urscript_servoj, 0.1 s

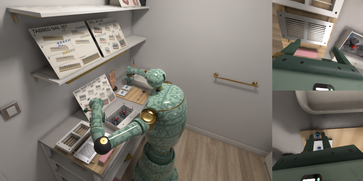R joints 92 48 -77 43 114 -105 107, 616 -511 28, 0 0 -100, -98 -19 0, 26. L joints 109 71 -83 122 140 -123 94, 434 324 154, 0 1 -100, -1 -100 -1, 110. Torso joints 220. Base. Camera -82 894 971, 33 -77 -55, -90 -43 7
servoj([1.5975, 0.8313, -1.3358, 0.7443, 1.9957, -1.8348, 1.8628]) # right
rq_move(195) # right
servoj([1.9027, 1.2335, -1.4549, 2.1214, 2.4447, -2.1501, 1.6350]) # left
rq_move(0) # left
set_torso([0.220])
set_base([0.000, 0.000, 0.0000])

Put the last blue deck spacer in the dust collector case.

servoj([1.5900, 0.8267, -1.3339, 0.7349, 1.9886, -1.8228, 1.8521]) # right
set_base([0.000, 0.000, -0.0001])
